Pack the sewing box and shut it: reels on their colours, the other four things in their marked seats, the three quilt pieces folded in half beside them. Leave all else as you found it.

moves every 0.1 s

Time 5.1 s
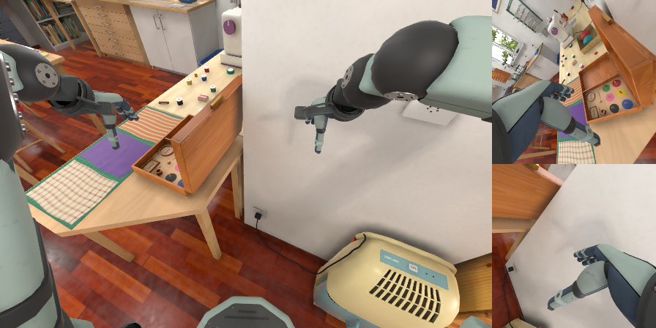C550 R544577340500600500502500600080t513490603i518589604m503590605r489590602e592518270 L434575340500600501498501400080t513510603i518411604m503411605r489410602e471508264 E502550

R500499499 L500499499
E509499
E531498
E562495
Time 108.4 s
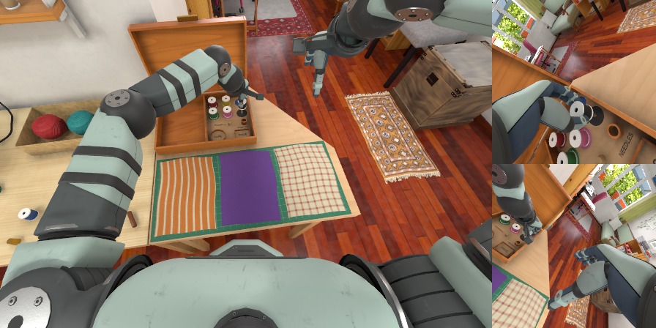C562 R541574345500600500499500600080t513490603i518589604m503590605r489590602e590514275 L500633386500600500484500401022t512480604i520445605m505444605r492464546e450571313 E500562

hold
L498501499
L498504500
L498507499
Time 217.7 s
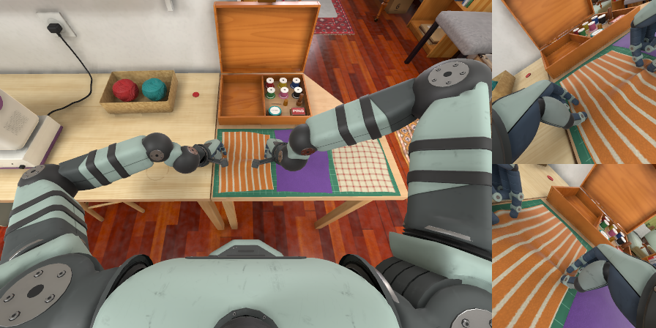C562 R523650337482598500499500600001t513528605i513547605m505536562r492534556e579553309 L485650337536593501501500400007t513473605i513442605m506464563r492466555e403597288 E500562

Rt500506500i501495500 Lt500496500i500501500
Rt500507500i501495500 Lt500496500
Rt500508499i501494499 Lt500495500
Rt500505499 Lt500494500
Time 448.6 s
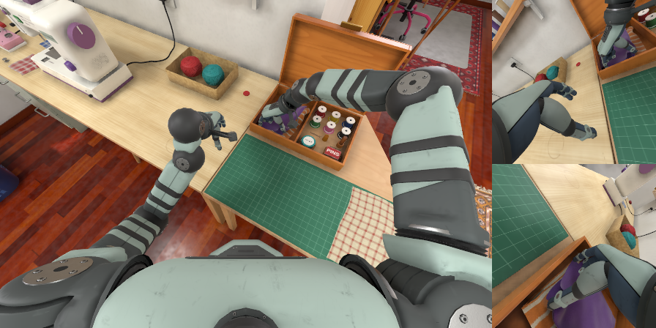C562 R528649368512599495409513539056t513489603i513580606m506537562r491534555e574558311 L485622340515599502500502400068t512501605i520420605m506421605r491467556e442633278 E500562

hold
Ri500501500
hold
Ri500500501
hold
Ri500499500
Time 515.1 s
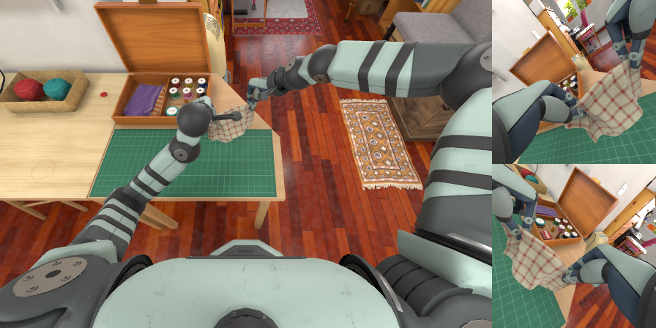C562 R508616365472595489449495586000t512531606i514543605m506542607r491536547e583544304 L479618353515596524534517408000t513469606i521462604m507459607r492464547e429623286 E500562

hold
R501500499
hold
hold
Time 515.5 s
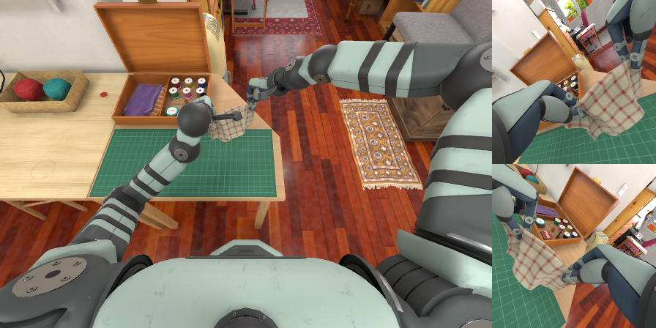C562 R508617365472595489449495586000t512531606i514543605m506542607r491536547e583544304 L479618353515596524534518408000t513469606i521462604m507459607r492464547e429623286 E500562

hold
hold
hold
hold
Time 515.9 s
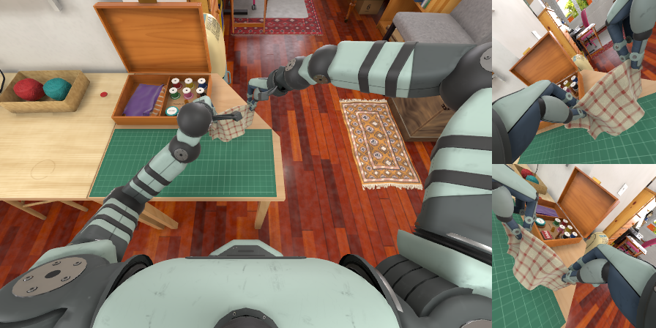C562 R508617365472595489449495586000t512531606i514543605m506542607r491536547e583544304 L479618353515596524534518408000t513469606i521462604m507459607r492464547e429623286 E500562

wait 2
R502498502501500500500 L502498500
R504497506503499500500 L505497502500499499500
R506496510504499501500 L508496505500498499500
R508496513505498501500 L509495507501497499500
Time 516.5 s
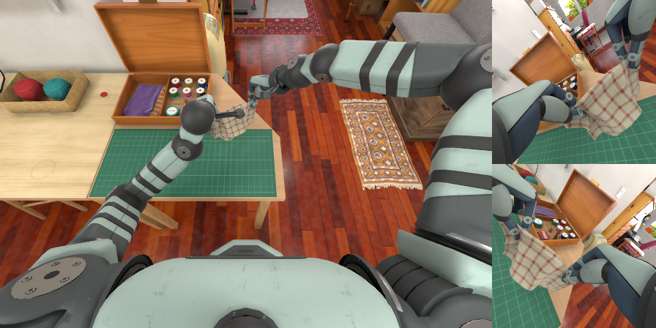C562 R510616367472596492449492585000t512531606i514543605m506542607r491536547e583544304 L481617354516596524536517408000t513469606i521462604m507459607r492464547e430622288 E500562

R509495516507498501500 L511494508501497498500
R509494518508498500500 L513494509500497498500
R509494518508497500500 L514493509500497498500
R509494518507497501500 L513493509501497499500
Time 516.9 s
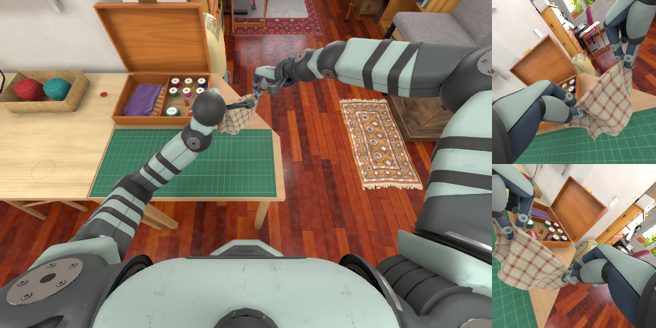C562 R513614375471596501445482582000t512531606i514543605m506542607r491536547e584546304 L487615359517595525541516410000t513469606i521461604m507459607r492464547e435618293 E500562

R509494518507497501500 L513494509501497499500
R509494518508498501500 L514494510501496498500
R509495518508498501500 L514493510500496498500
R509495517508497501500 L514493509500497498500
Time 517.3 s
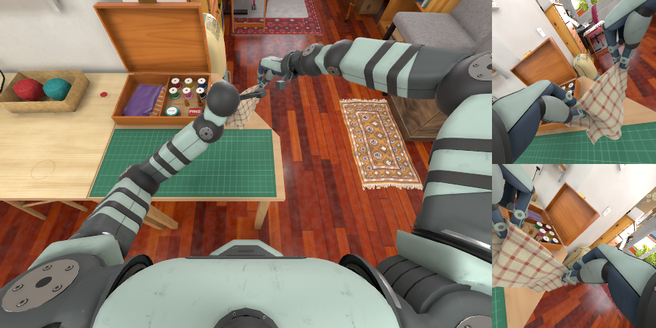C562 R517612383470595510443474578000t512531606i514543605m506542607r491536547e585548305 L492612363517595527546516412000t513469606i521461604m507459607r492464547e440614298 E500562

R508494517508497501500 L514494509501497498500
R508493518507498501500 L514494510501497498500
R508494518507498501500 L514493510501497498500
R508494517508498501500 L514493510501497498500
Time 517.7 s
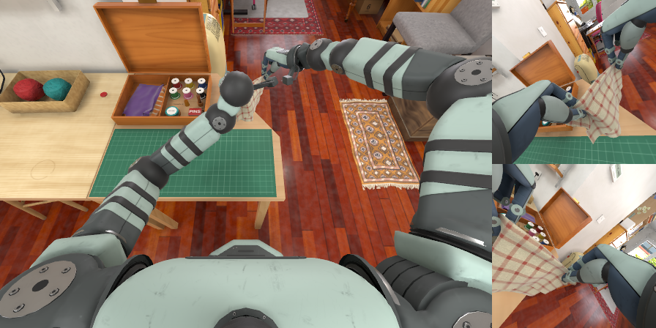C562 R521609392468593520440464572000t512531606i514542605m506542607r491536547e584551306 L499610369519594528551515415000t513468606i522461604m507459607r492464547e447610301 E500562

R508494517508497501500 L514493510500497498500
R507494518508497501500 L515493510500497498500
R507495517507498500500 L514494509501497498500
R507494516507498500500 L513494509501497499500
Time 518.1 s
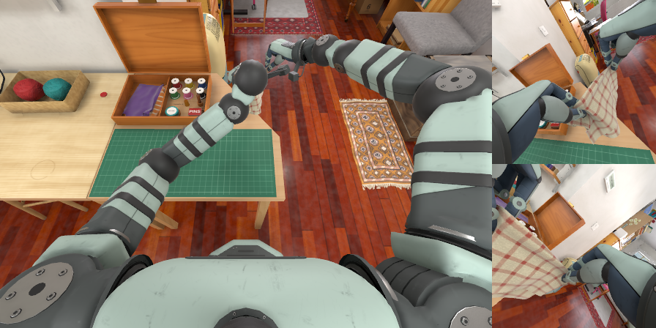C562 R524607400466590528438456565000t512531606i514542605m506542607r491536547e582556308 L505607374520594529555514418000t513468606i522461605m507459607r492464547e454605304 E500562

R506494514506498501500 L511494508501497499500
R505495512506499501500 L510494506501498499500i495509496m497512494
R503497508504499501500 L507496503500499499500
R502497506503500500500 L504497502500499499500
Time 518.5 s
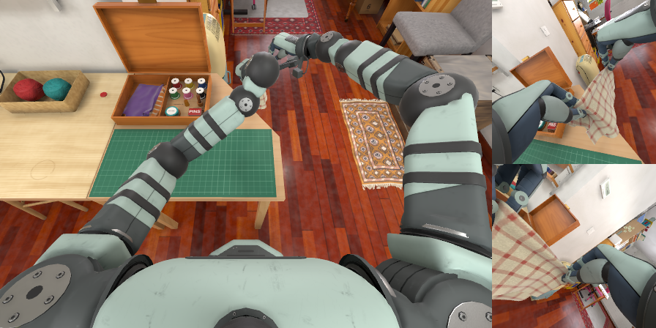C562 R526606405464587534436451559000t513531606i514542605m506542607r491536547e580560309 L510606378519593530558514420000t513468606i522460605m506459607r492464547e459602305 E500562

R501498503502500500500 L502498500
L500498498
hold
hold
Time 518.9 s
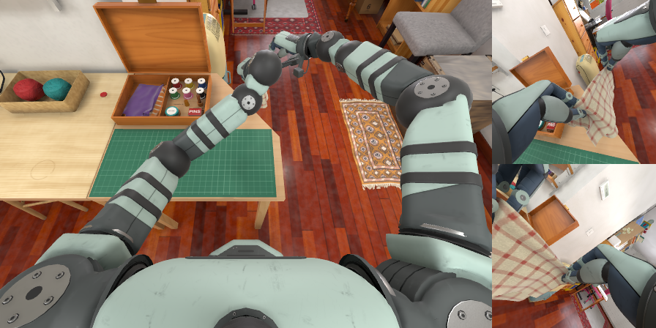C562 R526606406464586535436450558000t513531606i514542605m506542607r491536547e580561310 L511605378520593531559514420000t513468606i522460605m506459607r492464547e461601305 E500562

hold
hold
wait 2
B502503505
B508510516
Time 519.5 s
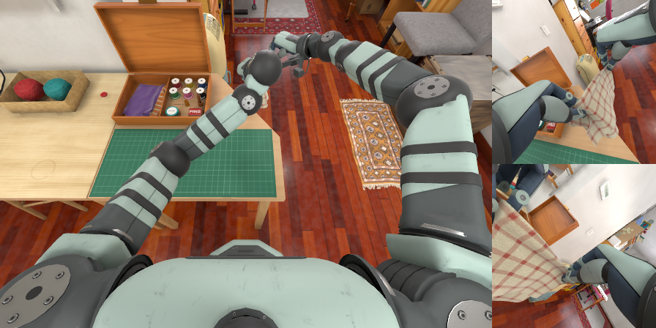C562 R526606406464586535436450558000t513531606i514542605m506542607r491536547e579561310 L511605378520593531559514420000t513468606i522460605m506459607r492464547e460601305 E500562

B515519531
B522527544
B527535556
B531541565
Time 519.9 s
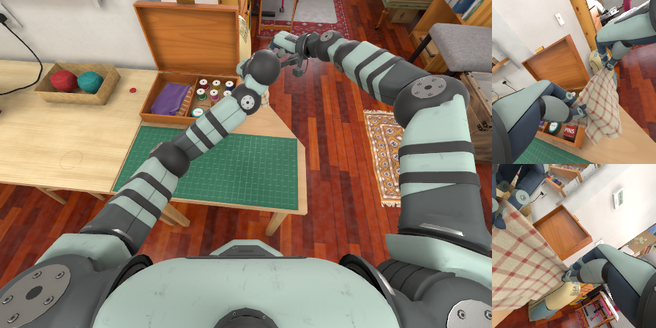C562 R525606407464586535436450558000t513531607i514542605m506542607r491536547e578561310 L510605379519593531559514420000t513468606i522460605m506459607r492464547e459601306 E500562

B533545571
B534546573
B533546573
B531543569
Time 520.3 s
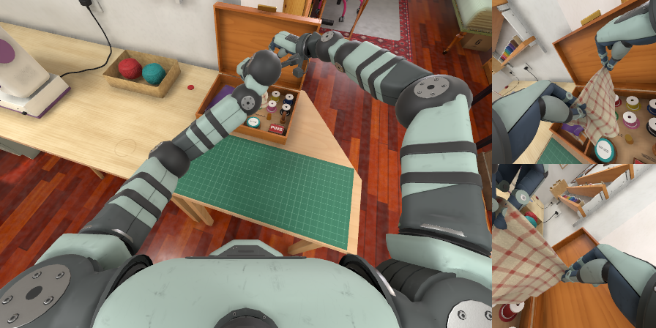C562 R526606406464586535436450558000t513531607i514542605m506542607r491536547e580561309 L511605378520593530559514420000t513468606i522460605m506459607r492464547e460601305 E500562

B529539562
B525533553
B519526542
B513517528
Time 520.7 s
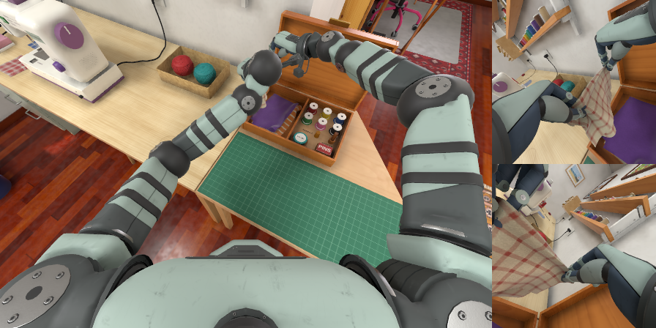C562 R526606406464587535436450558000t513531607i514542605m506542607r491536547e579560310 L511605378520593530559513420000t513468606i522460605m506459607r492464547e459601305 E500562

B506507513
hold
hold
hold
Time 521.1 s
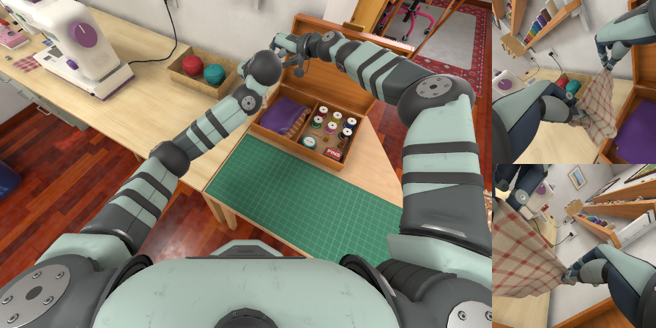C562 R526605406464586535436449558000t513531607i514542605m506542607r491536547e580560310 L511605378520593531559514420000t513468606i522460605m506459607r492464547e460601306 E500562

hold
hold
hold
hold
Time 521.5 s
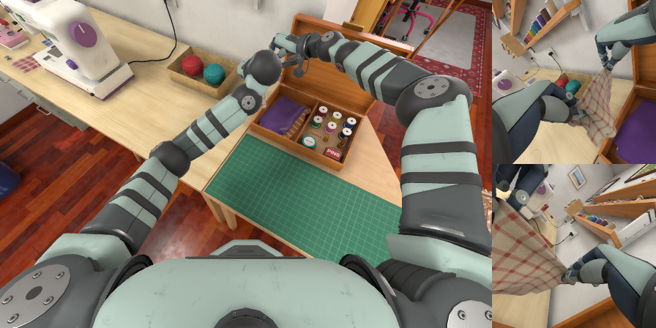C562 R526606406464586535436450558000t513531607i514542605m506542607r491536547e580561309 L511605378520593531559514420000t513468606i522460605m506459607r492464547e461601305 E500562

hold
hold
R499499498500500500500 L499499499500500500500
hold
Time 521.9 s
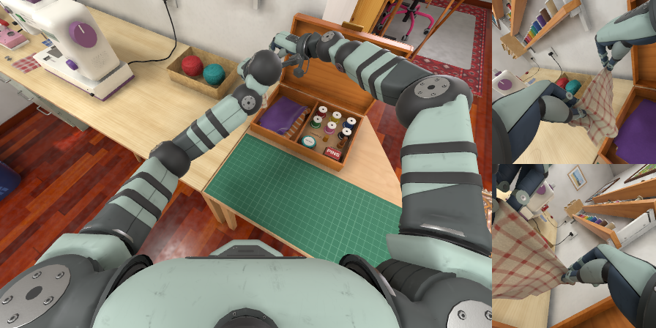C562 R526606406464586535436450558000t513531607i514542605m506542607r491536547e580561309 L511605378519593530559514421000t513468606i522460605m506459607r492464547e461601305 E500562

R499499499 L499499498
hold
hold
hold
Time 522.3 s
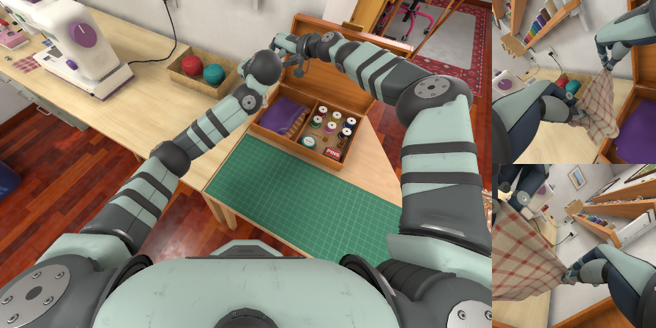C562 R526606406464586535436450558000t513531607i514542605m506542607r491536547e580561310 L511605378519593530559514421000t513468606i522460605m506459607r492464547e461601305 E500562

hold
hold
hold
hold
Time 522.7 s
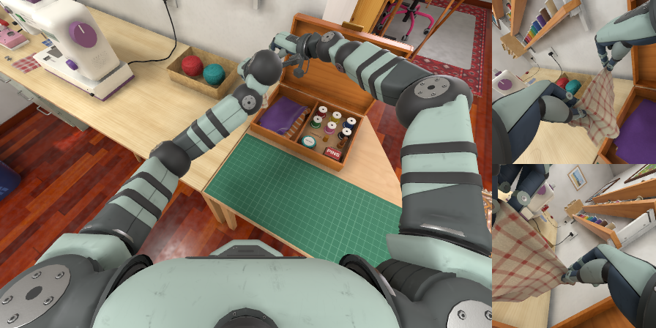C562 R526606406464586535436450558000t513531607i514542605m506542607r491536547e580561310 L511605378519593530559514421000t513468606i522460605m506459607r492464547e461601305 E500562

hold
hold
hold
R498500501501501501500 L493500503
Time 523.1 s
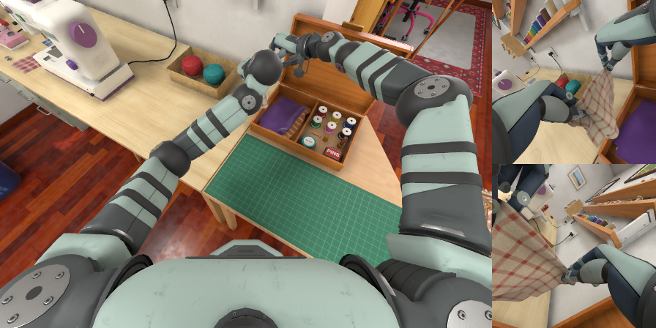C562 R526606406464586535436450558000t513531607i514542605m506542607r491536547e580561310 L511605378519593530559514421000t513468606i522460605m506459607r492464547e461601305 E500562

R496503503502501502500 L488503508
R494507505502501502500 L485506510501501500500
R493511505502500502500 L484511510
R494520505503500503500 L484520511500501500500
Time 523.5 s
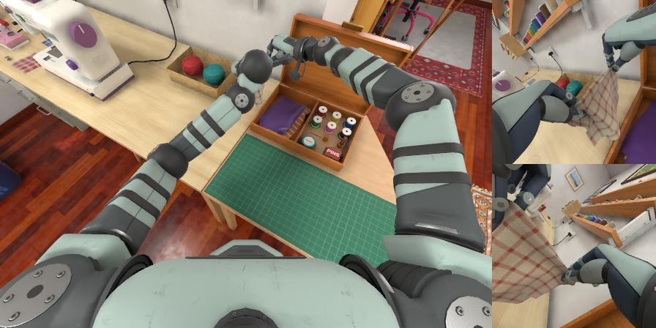C562 R524609409462584538438446557000t513531607i514543605m506541607r491536547e577565311 L506608383519593531559514420000t513468606i522461605m506459607r492464547e459603305 E500562

R495528504503500503500 L486527510
R497528503502501502500 L491528506m498511493
R499522500 L497525501
R502518498 L502521497
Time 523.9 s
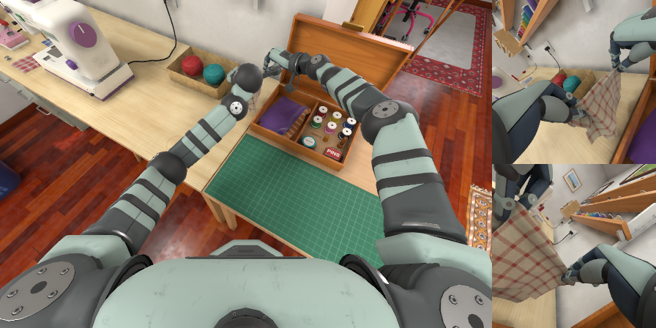C562 R523620410459582540440443556000t513531607i514543605m506541607r491536547e573577312 L502619386520593530558514420000t513468606i522461605m505459607r492464547e457608302 E500562

R504515497 L505518495
R511512494498500498500 L515515490
R519510490496500496500 L526512484
R525506486495499494500 L533508479
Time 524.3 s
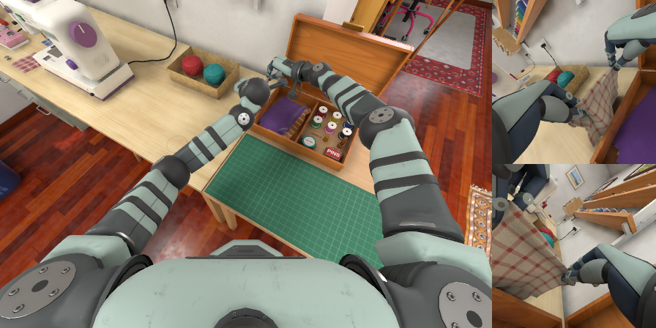C562 R528627409462584538439446558000t513531607i514542605m506541607r491536547e575579311 L509626383520593531558514420000t513468606i522461605m505460607r492464547e460610301 E500562

R528505484494498493500 L534507477
R528507484494499493500 L531509479
R526511484494500493500 L528512481499500501500
R524514485493499492500 L524516482
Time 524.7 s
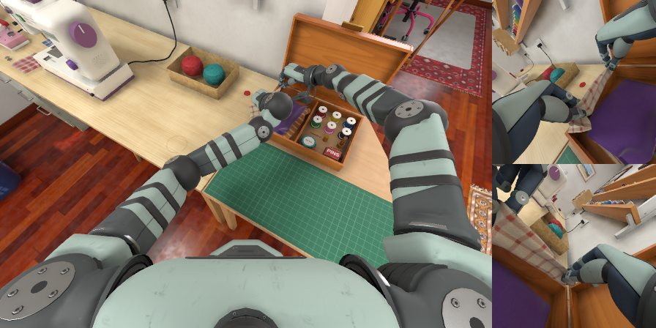C562 R539631402470590530433457561000t513531607i514542605m506541607r491536547e583573309 L523631375519593530558514420000t513468606i522460605m505460606r492464547e467609300 E500562

R522516487493498493500 L522518484
R520516488494499493500 L519518486499500500500
R518516489495500494500 L518516486499500501500
R516513490496500495500 L516513487
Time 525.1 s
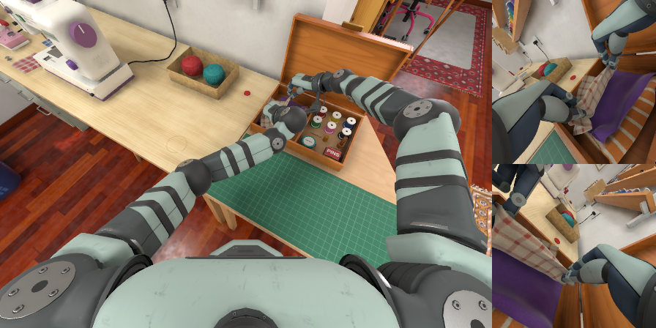C562 R548639397478595521428470563000t513531607i514542605m506541607r491536547e585572308 L531638370517594529559514420000t513468606i522460605m505460606r492464547e474609298 E500562

R514511491497500496500 L513510489
R508505495 L507506493
hold
R500498499 L499500497
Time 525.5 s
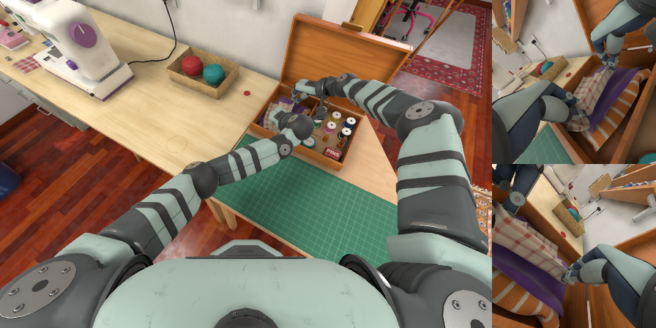C562 R552642395481596519427474563000t513531607i514542605m506541607r491536547e586572308 L535641368517594529559514420000t513468606i522460605m505460606r492464547e477609296 E500562

hold
hold
hold
R500496499 L499498497
R500491499e499496500 L499492497e503494498
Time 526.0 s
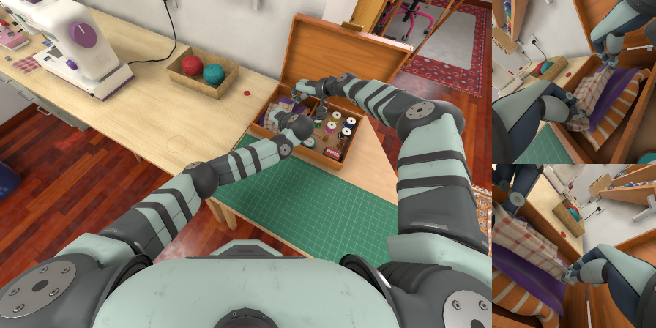C562 R552642395481596518427474563000t513531607i514542605m506541607r491536547e586572308 L535641368517594529559514420000t513468606i522460605m505460606r492464547e477609296 E500562

R500483499e499489501 L498484498e503485498
R500475499e498482501 L499477497e502479499
R500471499500500499500e498478501 L498473497e500477501
R500472499e498479501 L498474498e500478500
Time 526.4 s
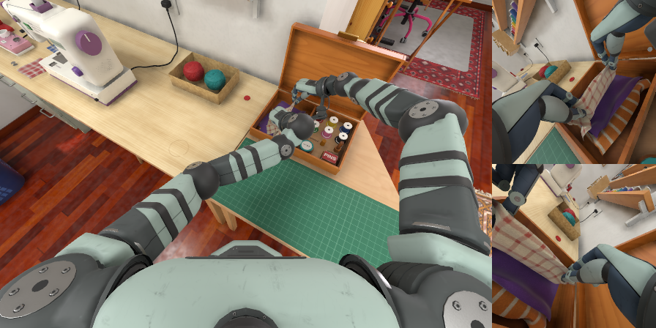C562 R552641395481597518427474563000t513531607i514542605m506541607r491536547e587571308 L535640368517594529559514420000t513468606i522460605m505460606r492464547e477609296 E500562

R500476500e498482501 L498478498e501479499
R500477500e497482501 L499478497e501479499
R500476499e497481501 L499477497e501479499
R499476499e498482501 L499478497e501479500
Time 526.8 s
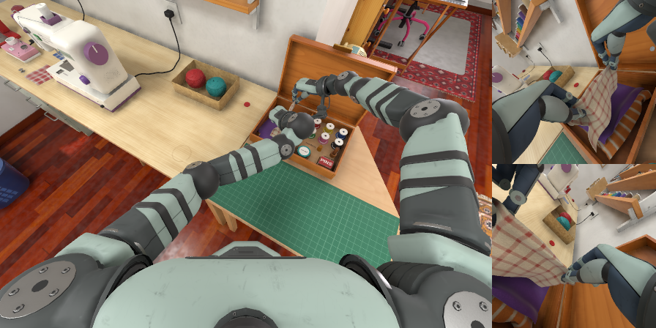C562 R552641395482597518427474563000t513531607i514542605m506541607r491536547e587571307 L535640368517594529559514420000t513468606i522460605m505460606r492464547e477609296 E500562

R499478499e497484501 L499480497e501480499
R500484499e495489502 L499486498e501482498
L499494498e501491498
hold
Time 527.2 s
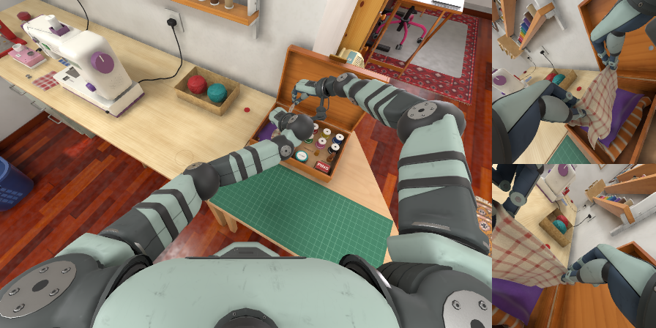C562 R552642395482597518427474563000t513531607i514542605m506541607r491536547e587572308 L535642368517594529559514420000t513468606i522460605m505460606r492464547e477610296 E500562

hold
hold
hold
hold
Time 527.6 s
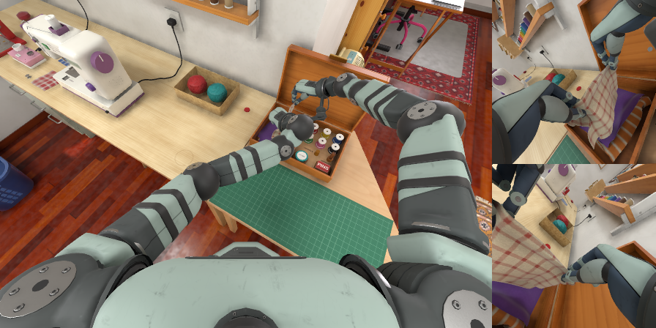C562 R552642395482597518427474563000t513531607i514542605m506541607r491536547e587572308 L535641368517594529559514420000t513468606i522460605m505460606r492464547e477610296 E500562

hold
hold
hold
hold
